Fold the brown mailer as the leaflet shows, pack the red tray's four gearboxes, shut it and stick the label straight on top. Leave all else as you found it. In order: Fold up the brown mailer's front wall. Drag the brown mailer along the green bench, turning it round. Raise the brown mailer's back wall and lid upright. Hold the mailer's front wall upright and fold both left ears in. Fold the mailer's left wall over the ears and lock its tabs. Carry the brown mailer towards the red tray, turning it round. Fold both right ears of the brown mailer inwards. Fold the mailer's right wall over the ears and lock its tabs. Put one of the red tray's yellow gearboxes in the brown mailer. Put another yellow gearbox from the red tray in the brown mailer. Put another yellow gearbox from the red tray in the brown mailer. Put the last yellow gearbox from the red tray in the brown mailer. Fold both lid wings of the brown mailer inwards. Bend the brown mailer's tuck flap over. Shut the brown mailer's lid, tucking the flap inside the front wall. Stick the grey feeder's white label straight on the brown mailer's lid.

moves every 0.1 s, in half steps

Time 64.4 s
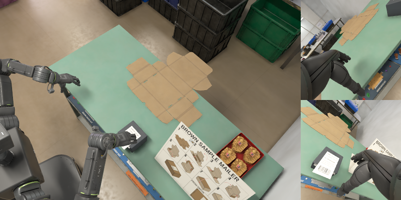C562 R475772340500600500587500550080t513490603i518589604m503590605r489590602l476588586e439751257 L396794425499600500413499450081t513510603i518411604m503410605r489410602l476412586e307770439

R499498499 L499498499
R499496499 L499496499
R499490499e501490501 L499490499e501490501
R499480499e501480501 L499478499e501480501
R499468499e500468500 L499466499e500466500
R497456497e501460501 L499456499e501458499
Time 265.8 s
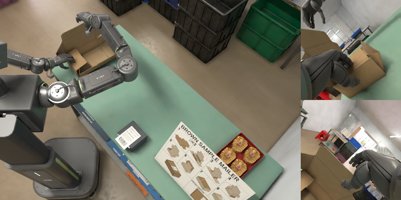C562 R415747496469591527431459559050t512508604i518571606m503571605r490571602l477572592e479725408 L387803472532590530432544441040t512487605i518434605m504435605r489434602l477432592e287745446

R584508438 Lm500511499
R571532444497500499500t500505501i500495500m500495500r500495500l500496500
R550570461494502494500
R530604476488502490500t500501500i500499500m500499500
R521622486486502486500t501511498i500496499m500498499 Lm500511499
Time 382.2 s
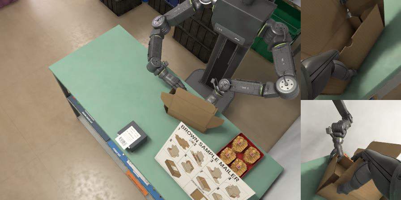C562 R549797427544582464564443448080t515494603i518589604m504590605r489590602l477588586e524771525 L589821410499600498578502563000t515465604i518455605m504459604r491464601l477460591e668740397

hold
hold
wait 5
Rt499500500
hold
Rt499501500
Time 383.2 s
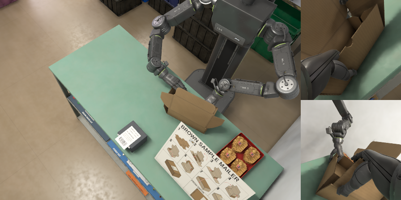C562 R549797427544582464563443448080t514492602i518589604m504590605r489590602l477588586e524771525 L589821410499600498578502563000t515465604i518455605m504459604r491464601l477460591e668740397

Rt499501500
hold
hold
hold
Rt499501500
hold
hold
Rt499501500
hold
hold
Rt499501500
hold
hold
hold
hold
Rt499501500
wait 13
Rt499501501
hold
hold
Rt499502500
hold
hold
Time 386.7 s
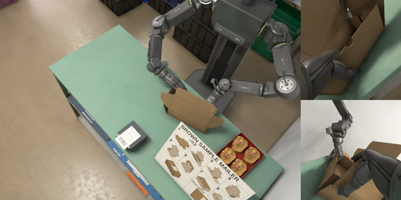C562 R549797427544582464564443448080t513492602i518589604m504590605r489590602l477588586e524771525 L589821410499600498578502563000t515465604i518455605m504459604r491464601l477460591e668740397

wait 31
Rt500501500
hold
hold
hold
hold
hold
hold
hold
hold
hold
hold
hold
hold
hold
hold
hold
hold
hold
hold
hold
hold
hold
Rt499502500
hold
hold
hold
hold
hold
hold
hold
hold
hold
hold
hold
hold
hold
hold
hold
Rt500501501
hold
hold
hold
hold
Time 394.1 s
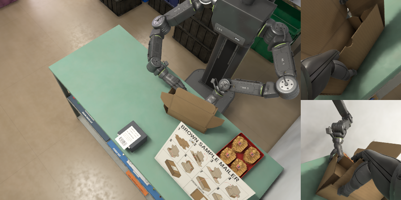C562 R549797427544582464564443448080t513492603i518589604m504590605r489590602l477588586e524771525 L589821410499600498578502563000t515465604i518455605m504459604r491464601l477460591e668740397

hold
hold
Rt500501500
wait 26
R466486509500504500500t500504501i500498501m500497500r500497500l500498501 L499514503503500498500
R430474520500508500500t500506502i500495501m500494500r500494500l500496502 L499516503507500496500
R396468534502512503500t499507503i500495501 L499518503510500494500
R388474539505514504500t499507502i500499500m500498500r500498500l500501500e475464532 L499518503509500492500
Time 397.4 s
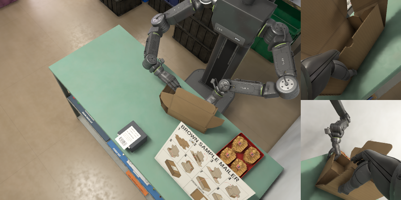C562 R542795429543582463562443446077t513496604i517584606m504585605r490586602l477585587e522769528 L589821410500600500578501563000t516465604i518455605m504460604r491464601l477460591e668739397

R397486535506514506500t500501501i500500499m500498500r500498500l500501500 L499518503507500493500
R415496529507512507500t500498500i500501499m500496500r500497500
R429502525507510507500t500496499i500502499r500497500l500498501
R431508526507510507500t500497499i500500498m500495500r500495500l500496502 L502518503
R421524532511510510500t500503500i500503499m500499500r500497500l500495502
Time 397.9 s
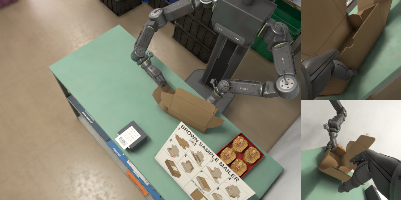C562 R521793436535586463559449438071t513496605i517580607m504580605r490581602l477583589e519764532 L589821410502600503578496563000t516466604i518455605m504460604r491464600l477460591e667738397

R411544539513510513500t500518501i500497500m500496500r500497500l500496502
R422572534515506512500t500504500i500501499m500496500r500496500l500497501
R446590524511504510500t500501499i500496499m500495500r500495500l499496501
R487596501509502506500t500498499i500493499m500495500r500495500e514520470
R523586484506500506500t500502499i500490499m500495500r500495500l500495501
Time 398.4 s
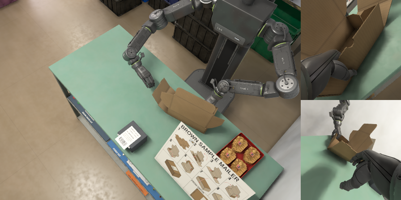C562 R506807442527591469559458431059t513503605i517576605m504574605r490574602l477575591e520765529 L589821410502600503578496563000t516466604i518455605m504460604r491464600l477460591e667738397

R561562474501494502500t500504500i500496500m500495500r500495500l500496500
R588536471496488498500t500505500i501495500m500495500r500495500l500494500
R599516462491482494500t500505500i501495500m500495500r500495500
R596502450490480492500t500504500i500495500
R584490446493480493500t500501500i500499500m499500500
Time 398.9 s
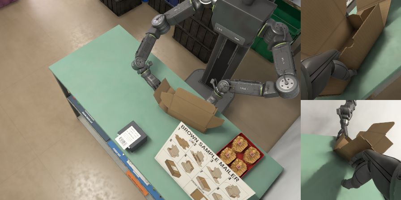C562 R523816435532590469564456438044t513510604i518566605m504566605r490567602l477568592e524771525 L589821410502600503578496563000t516466604i518455605m504460604r491464601l477460591e667738397

R571478451497482495500t501512499i500494500m500497500e512498455
R558468461497488495500t501522496i500489498m500494499e506494468
R549464469493494493500t502526493i499486497m500492498e504496483
R537466477489498486500t499493501i500505500m500503500
R529468482482500478500m500508501
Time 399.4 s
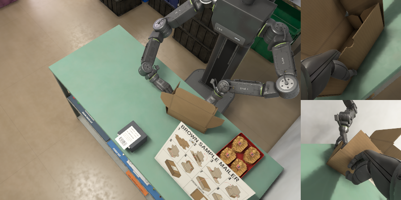C562 R536810427539586468567449445014t514531601i517556603m503558603r490566602l477568592e526771519 L589821410502600503578496563000t516466604i518455605m504460604r491464600l477460591e667738397

R522470486478500472500m500510502
R520472487473500467500t500494501i500502501r500498500l500498500
R524474485473500467500m500503501
R529480482475500471500t500502500i500500501m500499501r500498500l500497500
R531492481480500475500t500505499i500501500m500499500r500498500
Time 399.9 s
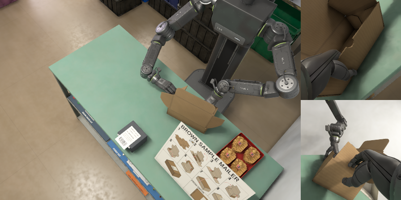C562 R542803423556568454553427457035t512515605i517559605m503566605r490564602l477566592e531777518 L589821410502600503578496563000t516466604i518455605m504460604r491464600l477460591e667738397

R529504482483500480500t500501500i500504501m500496500l500499500
R522508486489500486500i500506501
Ri501507501m500498500
Ri501505501
hold
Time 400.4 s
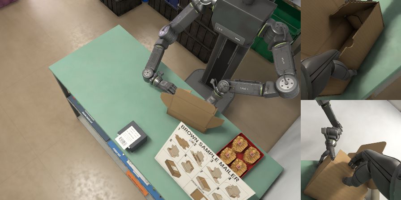C562 R546802421563558448545419463035t512516605i518565606m503562605r490563602l477565592e535780515 L589821410502600503578496563000t516466604i518455605m504460604r491464600l477460591e667738397

Ri500499500
R501504497502500503500t500498500i500500499m500503501r500502500l500502500
R498508485511496514500
R498512473520492525500t500498500m500505501r500503500l500502500
R501516471528492534500t500498500i500501500m500505500l500502500
R505518478529496536500e478462480
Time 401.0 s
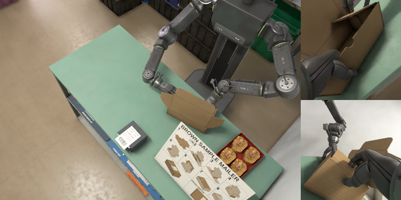C562 R545804418559566454553425460039t512514605i518565605m504566605r490565602l477567592e534776510 L589821410502600503578496563000t516465604i518455605m504460604r491464600l477460591e667738397

R507518489524496532500e479468489
R506516494519492526500
R507514496514490522500i499500501m499499501
R507514496514488522500t500501500m500498501r500499500l500499500
R507516496519492526500t501506499i500497500m500499500r500496500l500496500
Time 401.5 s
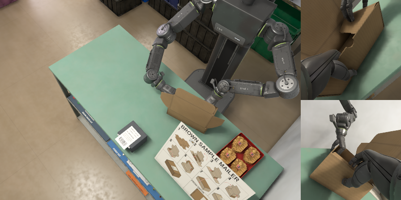C562 R546808416544585470570447453042t512513605i517567606m503568606r490566602l477568592e531770507 L589821410502600503578496563000t516465604i518455605m504460604r491464600l477460591e667738397

R505522497523496533500t501509499i500495499m500499499
R505524497523496537500t501509499i500495499m500499499r500497500l500497500
R504524500524492539500m500499500r500499500l500498500
R504522500522494536500t500505500i500497500r500499500
R501520502520496532500
